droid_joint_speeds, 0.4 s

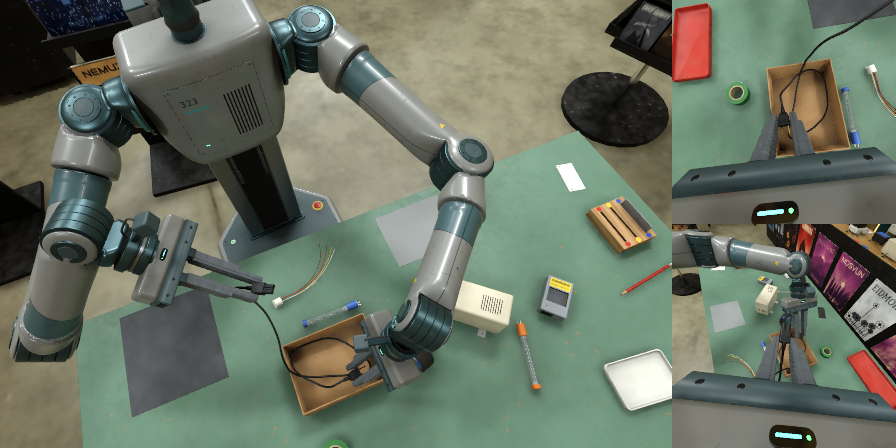R joints 67 33 -30 130 -100 95 24, 545 -75 341, 40 63 -67, 84 -54 0, 19. L joints 77 24 -74 76 -85 76 -45, 710 32 101, -2 -48 -88, -100 5 0, 22. Torso joints 686. Base. Camera 814 10 957, -45 13 -88, 41 91 -8

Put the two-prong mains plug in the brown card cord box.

[0.00, 0.00, 0.00, 0.00, 0.00, 0.00, 0.00, 1.00, -0.17, 0.02, -0.06, 0.05, -0.11, -0.15, -0.02, 1.00, 0.000, 0.000, 0.000, 0.000]
